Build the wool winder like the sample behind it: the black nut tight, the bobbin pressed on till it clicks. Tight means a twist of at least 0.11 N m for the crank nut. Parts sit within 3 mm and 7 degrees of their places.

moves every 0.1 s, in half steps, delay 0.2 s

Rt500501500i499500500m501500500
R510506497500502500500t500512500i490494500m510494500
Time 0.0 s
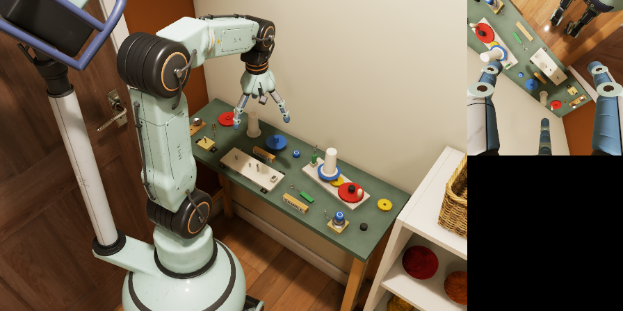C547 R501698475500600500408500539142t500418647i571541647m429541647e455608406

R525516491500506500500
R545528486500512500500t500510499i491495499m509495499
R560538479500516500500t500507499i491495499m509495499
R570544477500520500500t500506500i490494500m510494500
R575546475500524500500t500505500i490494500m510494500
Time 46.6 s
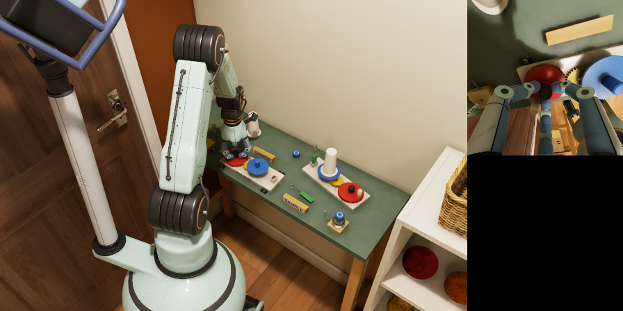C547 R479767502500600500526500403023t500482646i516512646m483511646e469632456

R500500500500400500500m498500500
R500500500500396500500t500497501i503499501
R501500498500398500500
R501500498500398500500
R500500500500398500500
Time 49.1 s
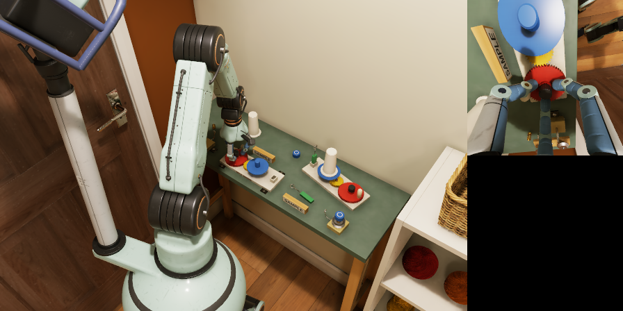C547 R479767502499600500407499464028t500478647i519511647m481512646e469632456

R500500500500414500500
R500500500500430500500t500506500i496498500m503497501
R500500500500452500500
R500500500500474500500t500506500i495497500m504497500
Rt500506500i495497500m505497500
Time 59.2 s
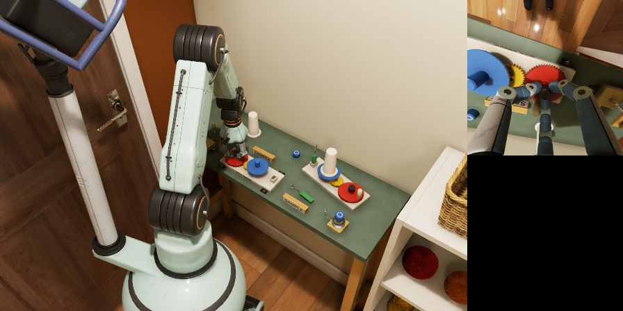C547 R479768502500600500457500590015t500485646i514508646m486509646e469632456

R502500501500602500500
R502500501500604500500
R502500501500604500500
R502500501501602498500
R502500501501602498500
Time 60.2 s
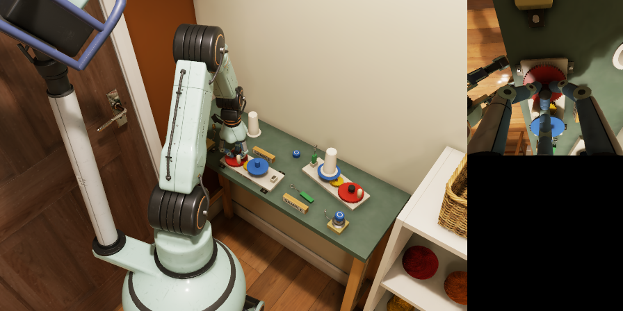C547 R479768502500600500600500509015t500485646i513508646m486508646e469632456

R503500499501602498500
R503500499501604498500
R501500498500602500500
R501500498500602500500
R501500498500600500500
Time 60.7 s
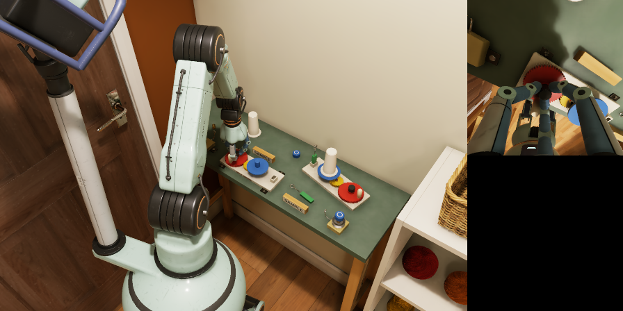C547 R479768502500600500564500423015t500485646i513508646m485507646e469632456

R501500498500586500500
R501500498500568500500t500515492i481490488m518488489
R501500498498542499500t500505498i493496497m507496497
Rt500499500i501501500m499500500
R500500500500486500500t500497500i503502500m498501500
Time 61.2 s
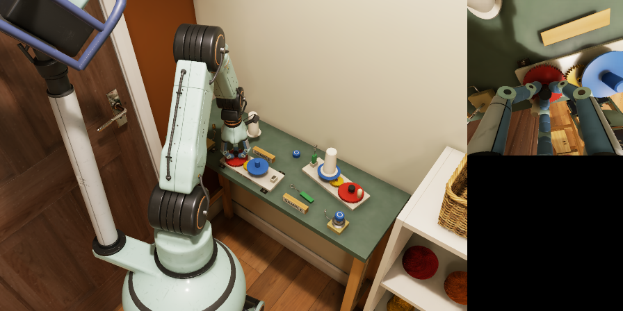C547 R479768502500600500499500400016t500484646i513508646m485507646e469632456

R500500500500462500500t500496500i504503500m496502500
R500500500500436500500
R500500500500412500500
R500500500500402500500t500498500i502501500m500501500
R500500500500400500500m500501500
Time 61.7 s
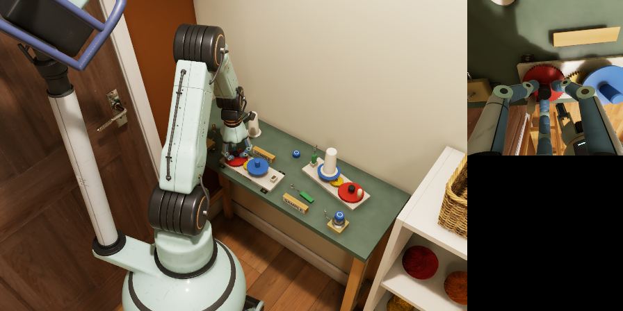C547 R479768502500600500542500409026t500480647i517511646m481510646e469632456

R500500500500402500500m500501500
R500500500500400500500t500499500
R500500500499400502500i501500500m500501500
R500500500499400502500
R500500500500400500500
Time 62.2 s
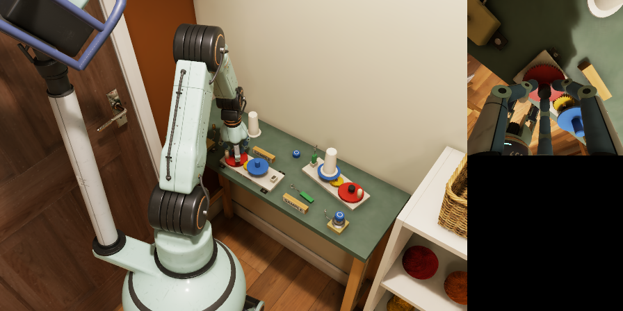C547 R479768502500600500598500481028t500478647i519511646m481511646e469632456

R500500500500400500500
R500500500500400500500
R500500500500400500500
R500500500500400500500
R500500500500400500500
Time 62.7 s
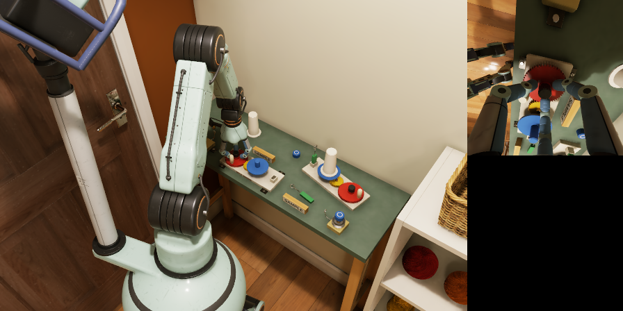C547 R479768502500600500573500569029t500478647i519511646m481511646e469632456

R500500500500402500500
R500500500500400500500
R500500500500400500500
R500500500500400500500
R500500500498400499500
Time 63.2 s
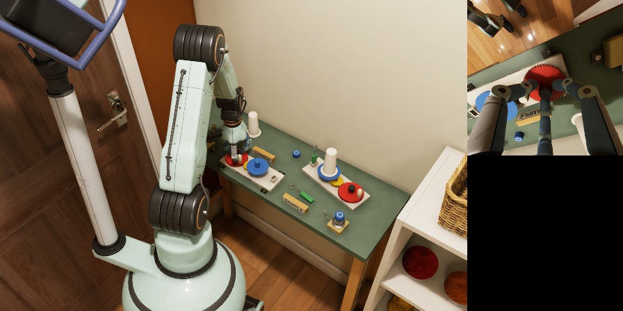C547 R479768502500600500487500599029t500478647i519511646m481511646e469632456

R500500500498400499500
R500500500500400500500
R500500500500400500500
R500500500500402500500
R500500500500402500500
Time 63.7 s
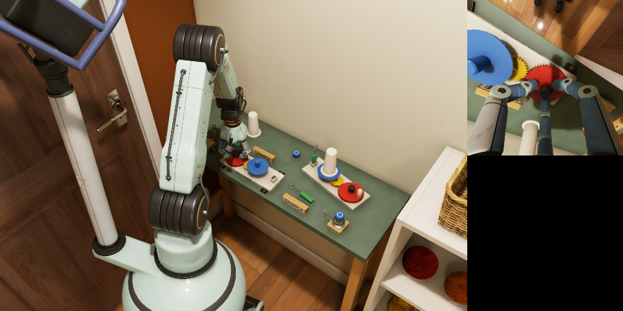C547 R479768502500600500412500548029t500478647i519511646m481511646e469632456

R500500500500416500500
R500500500500432500500t500505500i497498500m504498500
R500500500500454500500
R500500500500474500500t500506500i496498500m504498500
R500500500500488500500t500506500i496498500m504497500
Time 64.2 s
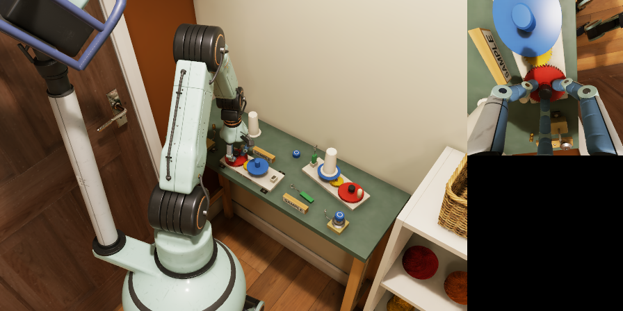C547 R479768502500600500402500479023t500481647i518510646m483510647e469632456

Rt500501500i496498500m500499500
Rt500502499i500499500m501499499
Rt500510495i491494495m511494494
R500500500500504500500t500517491i483490489m520489488
R500500500500524500500i482490489
R500500500500548500500m518489489
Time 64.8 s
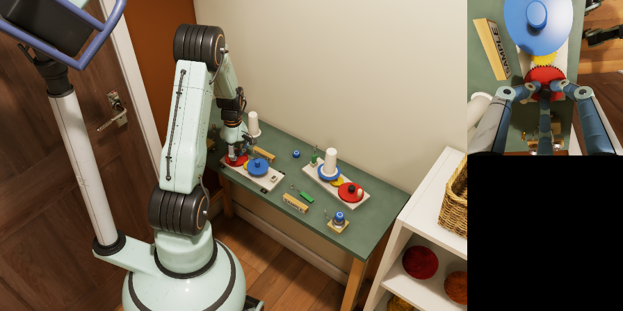C547 R479768502500600500403500474017t500484647i515508646m485509646e469632456

R500500500500572500500
R500498500500590500500
R500498500500598500500t500516492i481490489m519488488
R500500500500600500500t500518490i479488486m521486486
R500500500500600500500t500520489i477487484m524485484
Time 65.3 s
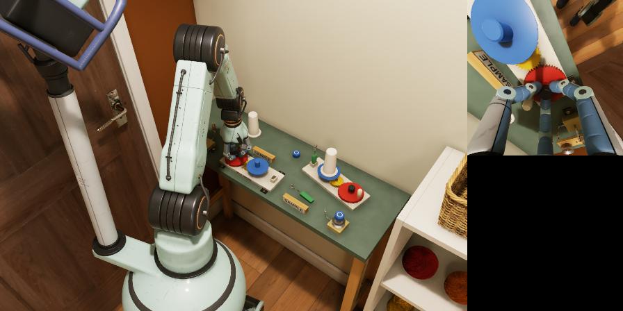C547 R479768502500600500406500534016t500485646i514508646m486509646e469632456

R500498500500600500500t500521488i476486483m525484483
R500498500500600500500
R500500500500598500500m524484483
R500500500500600500500
R502498501500600500500
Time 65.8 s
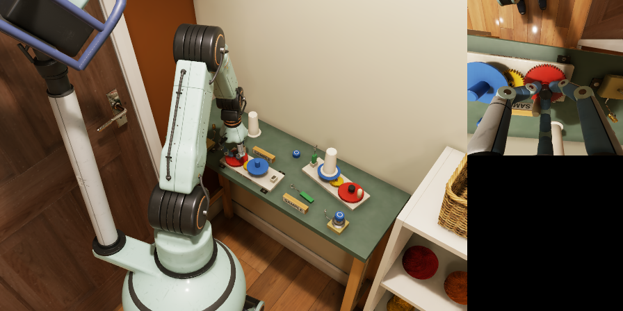C547 R479768502500600500472500596015t500485646i514508645m487509646e469632457

R502498501500598500500
R502500501500596500500i475488483
R502498501500586500500
R502498501501570498500
R502498501503556499500
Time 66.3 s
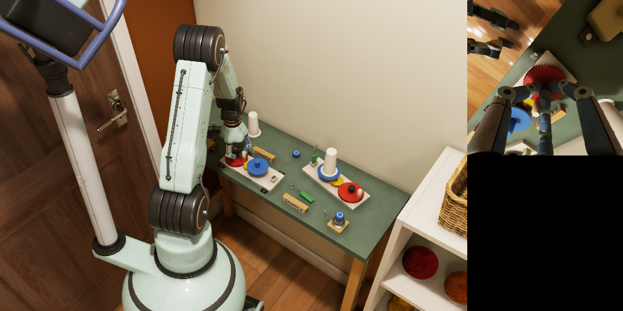C547 R479768502500600499559501580015t500485646i514508645m487508646e469632457

R502498501502546501500
R502498501500540500500
R502498501500540500500
R502498501500540500500
R502498501500536500500
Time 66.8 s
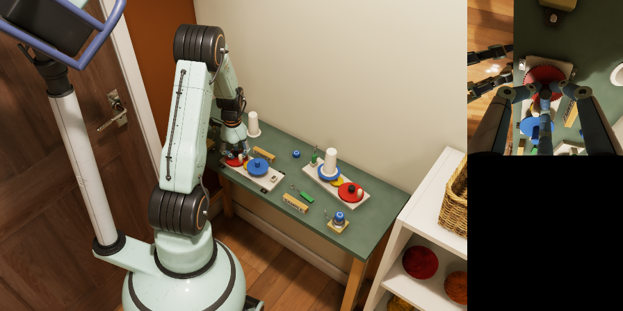C547 R479768502500600500590500544015t500485646i514508645m487508646e469632457

R500500500500492500500
Ri474489483m522483483
hold
hold
hold
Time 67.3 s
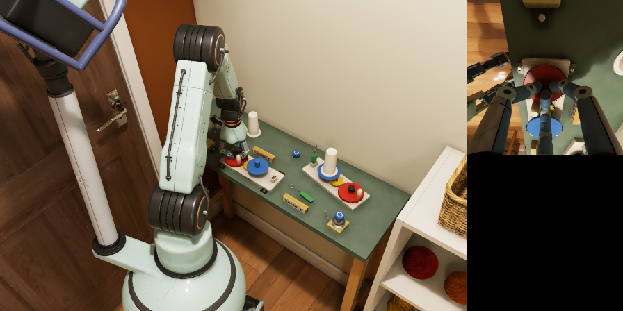C547 R479768502500600500593500536015t500485646i514508645m487508646e469632457

R500500500500514500500
R500500500500530500500
R500500500500536500500
R502500501500534500500
R502500501500522500500i473491483
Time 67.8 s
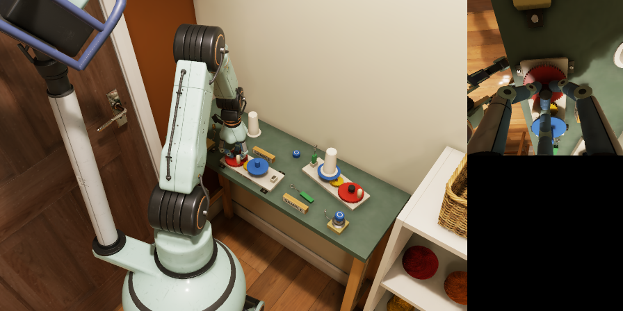C547 R479768502499600500598501519015t500485646i515506645m486508646e469632457

hold
hold
R500500500500512500500i472493483m522482483
R500500500500522500500
R503500499500526500500
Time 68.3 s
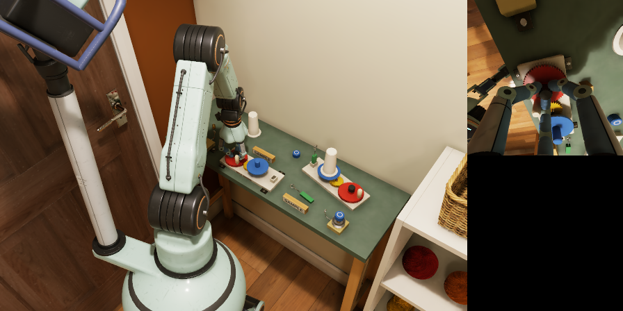C547 R479768502499600500600501506015t500486646i515505645m487509646e469632457

R503500499500526500500i471494483m522481483
R500500500500518500500
hold
Rt501520489i471494483m521480483
hold
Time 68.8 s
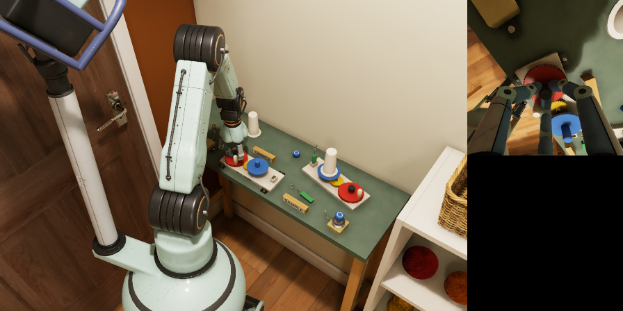C547 R479768502499600500599501489015t500486646i515506645m487510646e469632457

hold
R503500499501506498500t501520489m520479483
R501500498501512498500
R500500500500514500500
R501500498500512500500
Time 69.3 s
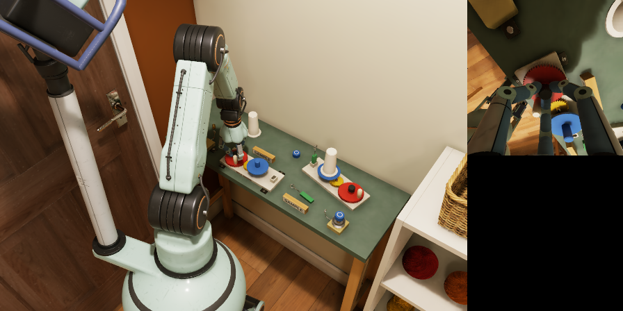C547 R479768502500600500599500485015t500485646i514508645m487509646e469632457

R501500498500508500500
hold
hold
Rt500511495i485495493m511490493
Rt500501500i499500500m501500500
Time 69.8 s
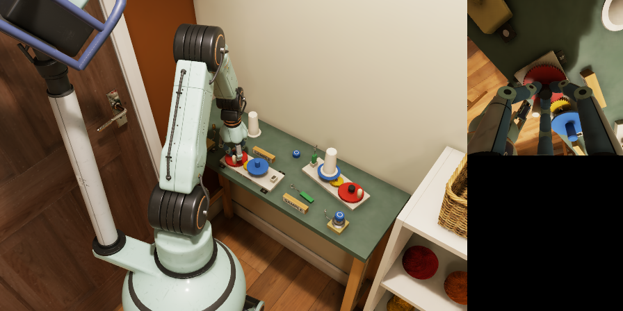C547 R479768502500600500598500480015t500485646i514508645m487508646e469632457

Rt500498500i502501500m498501500
Rt500496500i503502500m496502500
Rt500496499i502502499
hold
Rt500498500i500501500m498500500
Rt500498501i501501501
